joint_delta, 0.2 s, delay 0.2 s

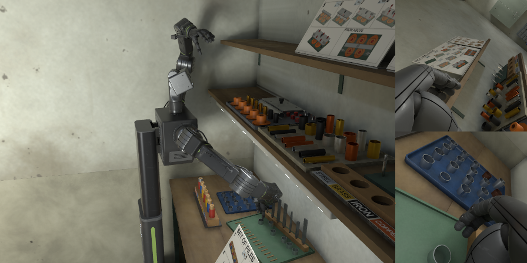R joints 55 54 -90 89 108 -42 -68, 437 -203 866, -5 0 -100, 12 99 0, 45, tips 13 10 104, 20 68 105, 5 68 105, -8 34 56, -18 33 50. L joints 157 21 -63 81 124 -65 25, 180 -84 1701, 30 -53 -80, -18 79 -59, 81, tips 13 10 103, 18 -89 104, 3 -90 105, -11 -90 102, -24 -88 86. Torso joints 850. Base. Camera -227 -1563 1816, 23 92 -32, 97 -25 -2

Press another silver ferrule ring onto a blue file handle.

R478474494455516520459487t500507500i500493500m500493500r500500500l500500500 L500499500498500499499500 B500500500
